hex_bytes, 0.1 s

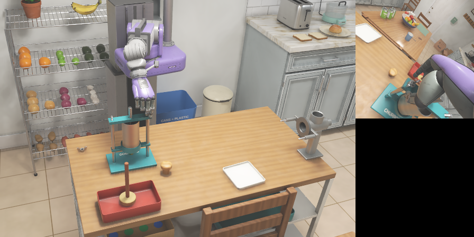R -79 802 1254, 0 100 0, 40 0 -92, 21, tips 15 20 122, 15 75 123, 6 36 87, -9 31 78, -18 32 70. Base. Camera 1039, 3 55 83, 100 -5 0

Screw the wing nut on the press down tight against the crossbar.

7FB7FC8018008007F2D52800800800800800800800800800800800800800800800800800800
